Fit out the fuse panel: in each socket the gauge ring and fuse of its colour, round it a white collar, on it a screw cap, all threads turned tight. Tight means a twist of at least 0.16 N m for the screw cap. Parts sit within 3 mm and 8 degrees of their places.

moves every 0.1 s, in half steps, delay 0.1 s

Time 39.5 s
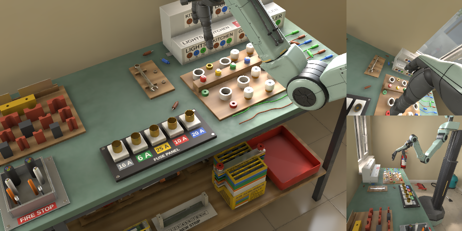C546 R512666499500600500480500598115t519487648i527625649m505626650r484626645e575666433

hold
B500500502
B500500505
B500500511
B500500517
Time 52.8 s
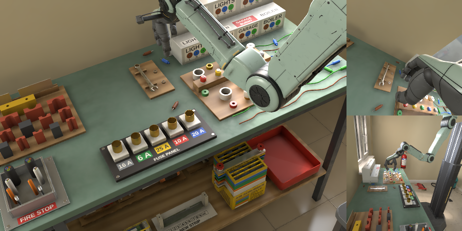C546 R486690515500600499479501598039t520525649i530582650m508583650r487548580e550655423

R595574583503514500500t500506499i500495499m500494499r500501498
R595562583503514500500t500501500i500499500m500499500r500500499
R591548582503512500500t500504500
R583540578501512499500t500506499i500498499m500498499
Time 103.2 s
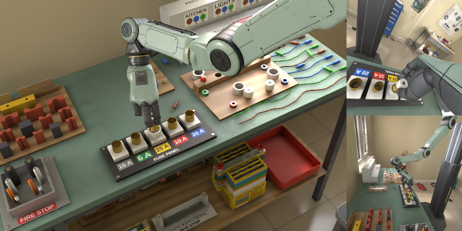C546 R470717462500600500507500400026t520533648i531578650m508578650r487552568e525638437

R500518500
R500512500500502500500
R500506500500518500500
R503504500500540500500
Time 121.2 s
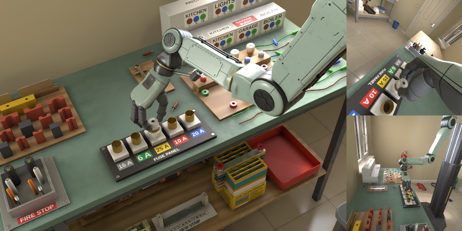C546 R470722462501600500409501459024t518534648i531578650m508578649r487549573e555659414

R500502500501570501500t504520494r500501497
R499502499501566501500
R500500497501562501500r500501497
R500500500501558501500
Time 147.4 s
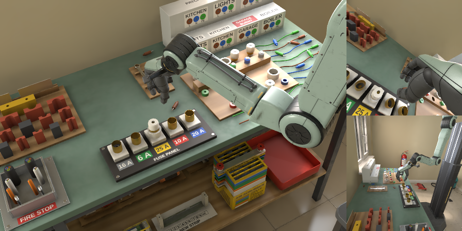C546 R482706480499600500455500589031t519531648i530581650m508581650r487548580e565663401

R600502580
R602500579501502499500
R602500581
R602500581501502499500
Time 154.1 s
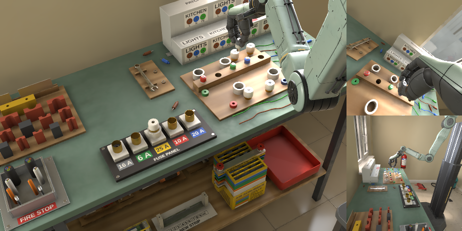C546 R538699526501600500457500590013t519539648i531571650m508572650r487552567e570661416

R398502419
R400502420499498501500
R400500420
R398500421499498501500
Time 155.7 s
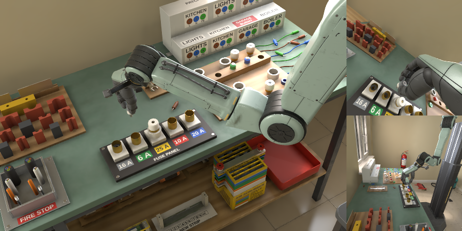C546 R450700454500600501454499589013t519539648i531571650m508572650r487552567e547659401

R455550463
R475554480
R490546490
R499528499
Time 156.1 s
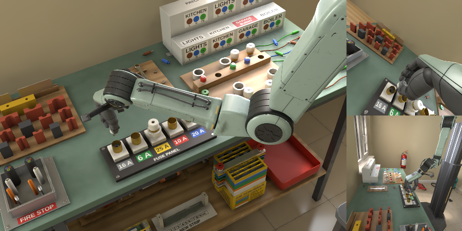C546 R442711447501600501454500589013t519539648i531571650m508572650r487552567e542658400

R501512501
R501504501
hold
hold
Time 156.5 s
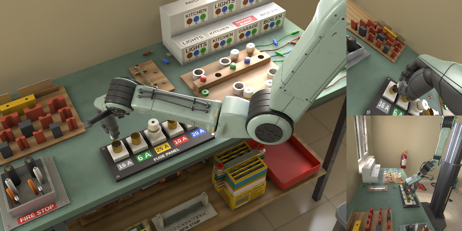C546 R441714447500600500454500589013t519539648i531571650m508572650r487552567e543658400

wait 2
R500504500
R500510500
R503516500
R503520500
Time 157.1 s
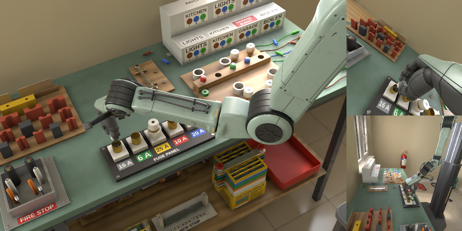C546 R442716447500600500454500589013t519539648i531571650m508572650r487552567e543658400

R503526500
R501528501
R500526500
R500524500
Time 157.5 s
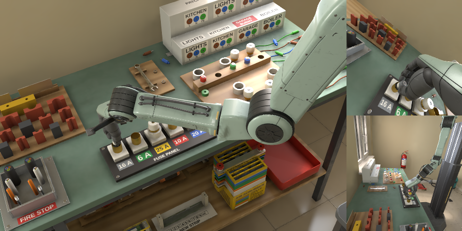C546 R442722447500600500454500589013t519539648i531571650m508572650r487552567e543658401

R500518500
R500510500
R500504500
hold
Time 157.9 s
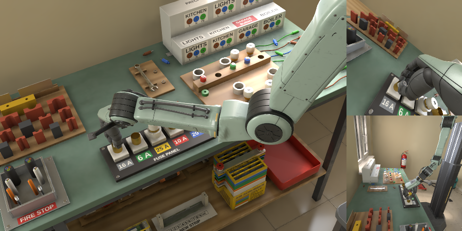C546 R442725447500600500454500589013t519539648i531571650m508572650r487552567e543658401

hold
hold
Rt501505499i500497500m500497499
Rt499500500i500499500m500499500
Rt500499500i500501500m500501500
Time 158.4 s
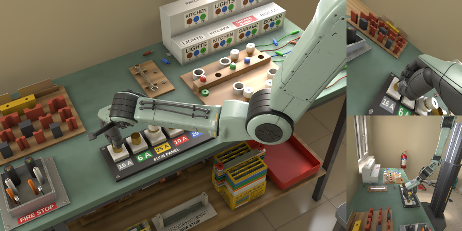C546 R442725447500600500454500589015t519538648i531571650m508572650r487552567e543658401

hold
Rt500500499i500502500m500501500
R500498500t500499500m500502500
R500494500t500495500i500505500m500506500r500500501
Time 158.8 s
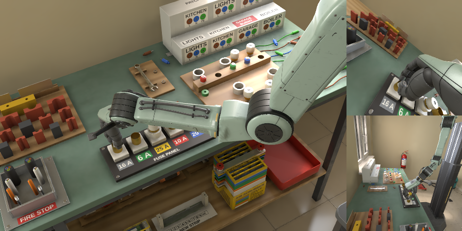C546 R442725447500600500454500589018t519536648i531573650m508574650r487552567e543658401

R501484501t500491501i500509500m500510500r500498505
R504464504t500489501i500512500m500511500r500499506
R507444510500504500500t500489500i500512500m500511500r500499506
R519434523500510500500t500492500i500509500m500508500r500499506
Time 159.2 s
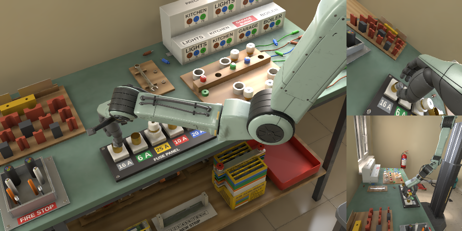C546 R443717448500600501455499589042t519525649i531586650m508586650r487550573e544658401

R531436540499516499500t500496500r500499505
R547454561499524499500r500499504
R561476579500532500500i500501500r500499503
R572492590500538500500
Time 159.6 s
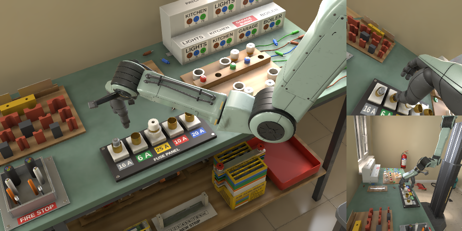C546 R452707461500600500471500596051t519521649i531591650m508591650r487549579e546659403

R577498596500540500500
R580500599501540499500
R580500599501540499500
R578500598501540499500
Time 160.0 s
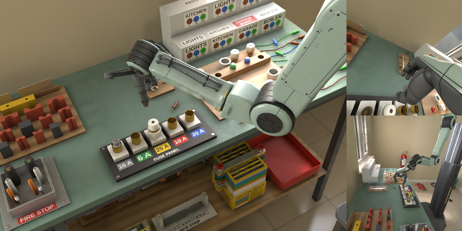C546 R469706482499600499501501600051t519521649i531591650m508591650r487548580e547658409

R578500601501542499500
R578500601501542499500
R578500601501540499500
R578500601501540499500
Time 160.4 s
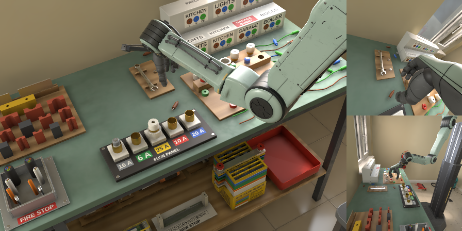C546 R486706505499600499532501595051t519521649i531591650m508591650r487548580e545656418

R578502598501540499500
R574508594501540499500
R569516587501536499500
R556534572501528499500
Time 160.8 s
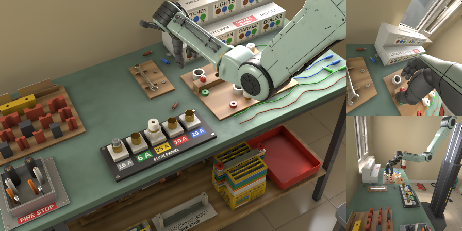C546 R502708525499600499558501581051t519521649i531591650m508591650r487548580e543650432

R543550554501522499500
R527556533501514499500
R512550517501508499500
R503534506
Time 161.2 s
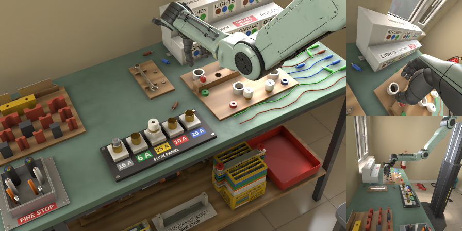C546 R509719534500600499568501574051t519521649i531591650m508591650r487548580e540645440

R499518501
R500508500
hold
hold
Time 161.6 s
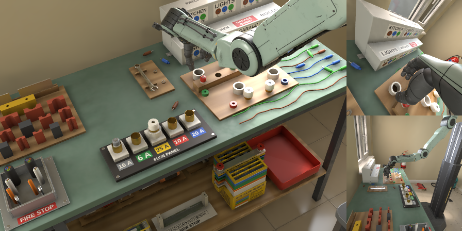C546 R509722534500600500568500574051t519521649i531591650m508591650r487548580e540644441

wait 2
R500506500
R500514500
R500526500
R500536500
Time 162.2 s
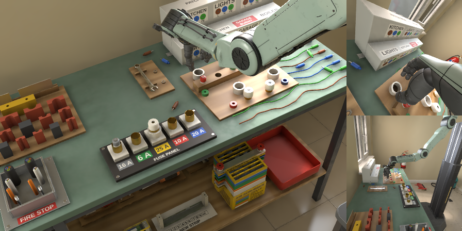C546 R509724534500600500568500574051t519521649i531591650m508591650r487548580e539643442

R499540499
R499538499
R500528500
R500516500
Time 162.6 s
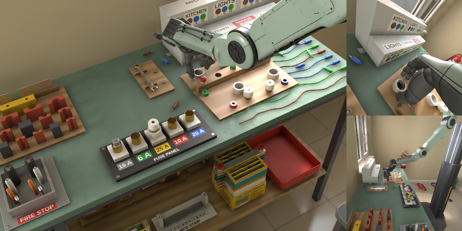C546 R508733534500600499568500574051t519521649i531591650m508591650r487548580e537640445

hold
R500502500
hold
hold
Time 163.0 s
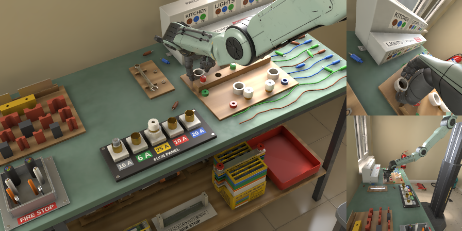C546 R509734534500600500568500574051t519521649i531591650m508591650r487548580e536639446

Rt500503500i500498500m500498500
Rt500506500i500494500m500494500
hold
Rt500505500i500494500m500494500
Rt500505500i500494500m500494500
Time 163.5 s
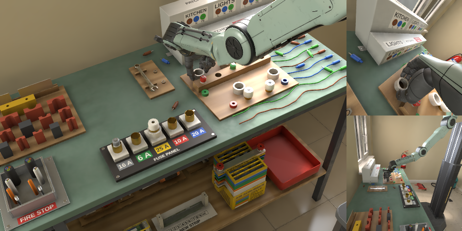C546 R509734534500600500568500574040t519526649i531585650m508586650r487548580e536639446

Rt500500499i500497500m500499500
Rt501505499m500498499r500500499
Rt501510498i499498499m500497498r500500497
R500498500t501513498i499496499m500495498r500500496
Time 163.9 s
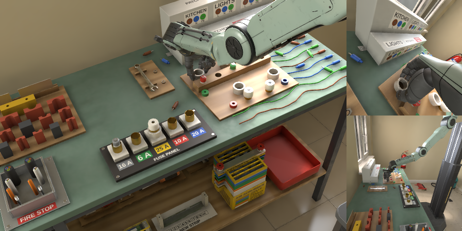C546 R509734534500600500568500574038t519526649i531583650m508584650r487548579e536639446

R500490500t501511498r500500496
R500480500t501511498i499494499r500500497
R500468500m500494498r500500497
R500458500r500500497
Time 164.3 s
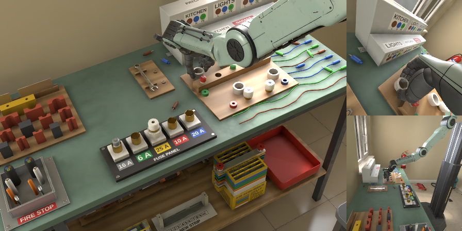C546 R509731534500600500568500574037t519528649i531583650m508584650r487549574e538642444

R500462500r500501497
R501476499r500501497
R500488500
Rt500511498r500501497
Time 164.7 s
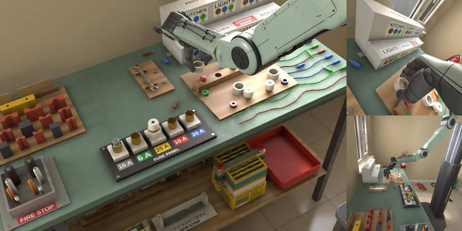C546 R509724534500600500568500574037t520528649i531583650m508584650r487549571e540644441

hold
hold
R500494500r499502499
R497482497500498500500
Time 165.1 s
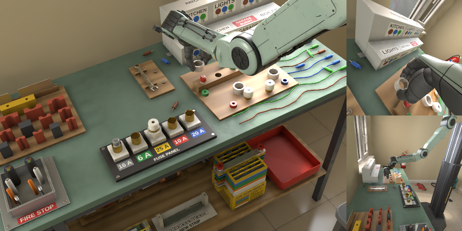C546 R508723534500600500568500574037t519528649i530583650m508584650r486551568e540644441

R488460483500494500500
R476442470500488500500
R463436455500480500500
R453436439500476500500
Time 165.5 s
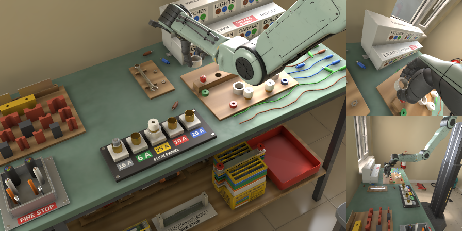C546 R504712528500600500561500580037t519528649i530583650m508584650r486552567e542649434

R438450423500470500500
R426468409499462499500
R419484399499458499500
R417494395499458501500
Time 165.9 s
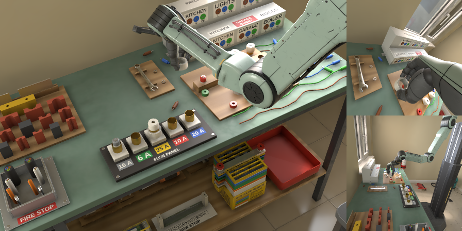C546 R489704509500600501537499593037t519528649i530583650m508584650r486552567e544655420

R419500397499458501500
R417502398497458500500
R416502397497456500500
R416500397499456501500
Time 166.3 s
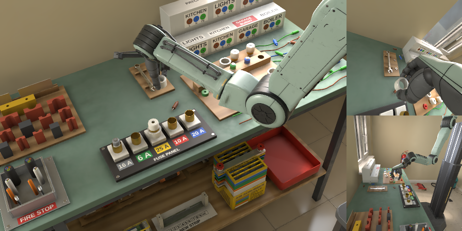C546 R471704486501600500506500600037t519528649i530583650m508584650r486552567e546658410

R417502395499458501500
R416500397499458501500
R420502401499458501500
R423502404499460501500
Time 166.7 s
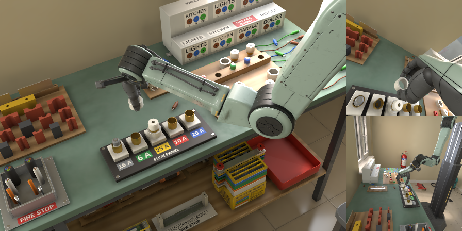C546 R454704463500600501475499597037t519528649i530583650m508584650r486552567e545658404

R435508417497466500500
R447516434499472501500
R465534456499482501500
R481550477499490501500
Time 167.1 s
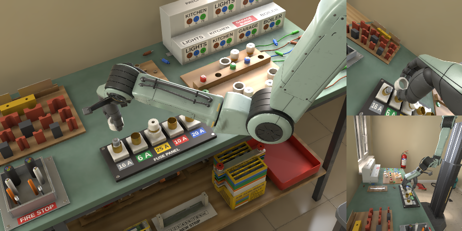C546 R443708448501600501456500590037t519528649i530583650m508584650r486552567e543658401

R491544489
R497528497499498501500
R500512500
R500504500
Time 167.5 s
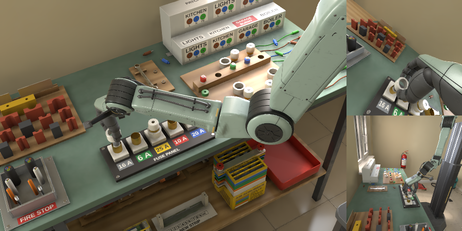C546 R442715447500600500453500588037t519528649i530583650m508584650r486552567e543658401

hold
R500500500
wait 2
R500504500
R500512500
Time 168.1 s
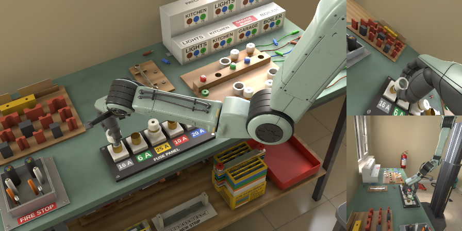C546 R442715447500600500453500589037t519528649i530583650m508584650r486552567e543658401

R501522501
R501530501
R500534500
R500534500
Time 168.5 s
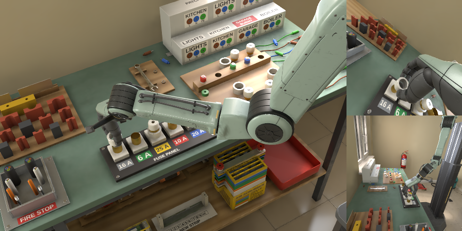C546 R442721447500600500453500589037t519528649i530583650m508584650r486552567e543658401

R500534500
R500532500
R500524500t501511498i500494498m499495499
R500514500
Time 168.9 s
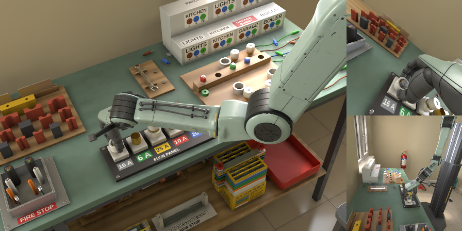C546 R442728447500600500453500588037t519528649i531583650m508584650r486552567e542658401

R501506499
hold
R500500500
hold
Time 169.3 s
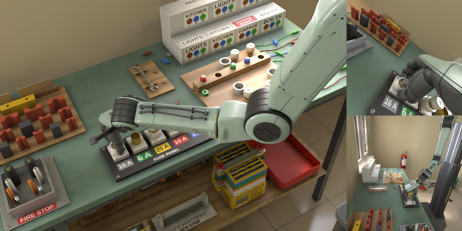C546 R442729447500600500453500589036t519528649i531583650m508584650r486552567e542658401

Rt501508498i500496499m500496499
Rt500503500i500499500m500499500
Rt500499500i500501500m500501500
hold
R500500500500502500500i500501500m500501500
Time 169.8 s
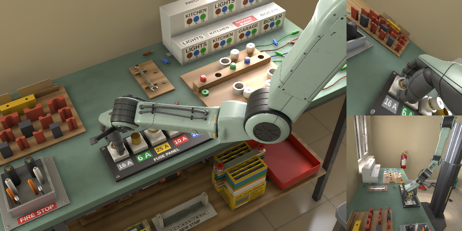C546 R442729447500600500453500589040t519526649i531584650m508585650r486552567e542658401

Rt500499500i500501500m500501500
R500498500t500497500i500503500m500503500
R501492499t500495500i500504500m500504500
R503484500500498500500t500497500m500504500r500499503
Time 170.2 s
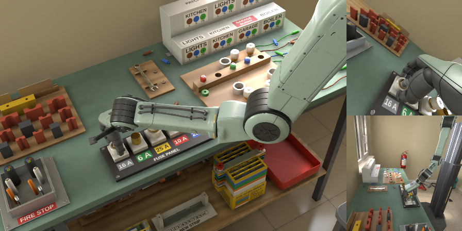C546 R442729447500600500454500589045t519523649i531587650m508588650r486552567e542658401

R501462501r500499506
R503438503t501501500i499501500r500499506
R514424508500506500500r501499506
R530424515500512500500r501498505
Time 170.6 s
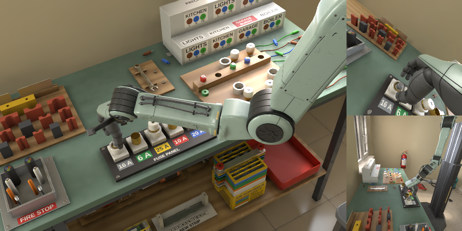C546 R443717448499600500455500589048t519522649i531589650m508590650r486551574e544658400

R553438525499518499500r500498505
R575456537499524499500
R595476548501532499500
R608494554501538499500r500500501
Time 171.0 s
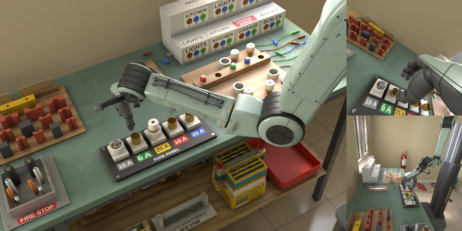C546 R458706456499600500472500596048t519523649i530589650m508590650r486549579e552661400

R615502558499540499500
R618502558499540499500
R618502558500542497500
R618502558503542497500
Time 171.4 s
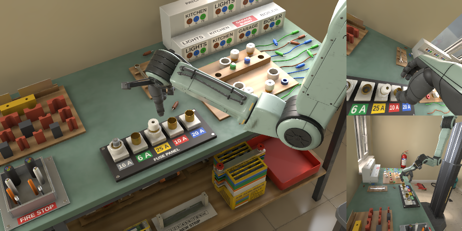C546 R483706469499600499502501600048t519523649i530589650m508590650r486549580e563663399

R618502558503540497500
R618502558500540497500
R618502558500542497500
R619502560501542499500
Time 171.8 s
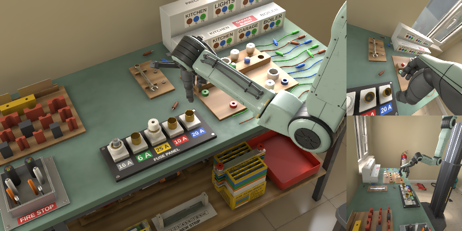C546 R509706482499600499532501595048t519523649i530589650m508590650r486549580e569663398

R618502558501542499500
R617502557501542499500
R614506557501540496500
R605514554501536496500
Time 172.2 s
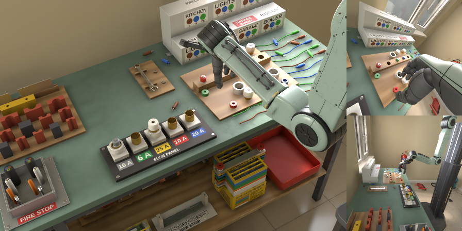C546 R534707495499600499559501581048t519523649i530589650m508590650r486549580e570663400

R586534545501530499500
R568552533501524499500
R543558521501516496500
R523554511503508497500
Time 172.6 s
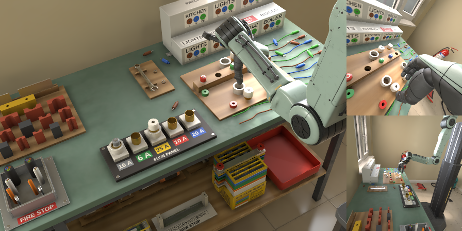C546 R549716503499600499573501569048t519523649i530589650m508590650r486549580e570663403

R510540504501504499500
R504522501
hold
hold
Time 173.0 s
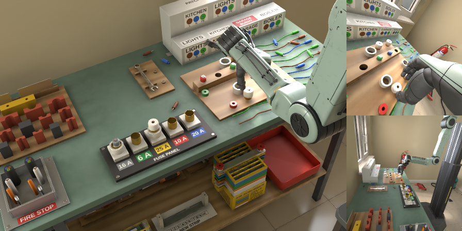C546 R550722504500600500574500567048t519523649i530589650m508590650r486549580e569663403

hold
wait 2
R500506500t500504500i500497500m500496499
R500512500t500503500i500499500m500498499
R500522500t500507499i500497500m500496499r500500497
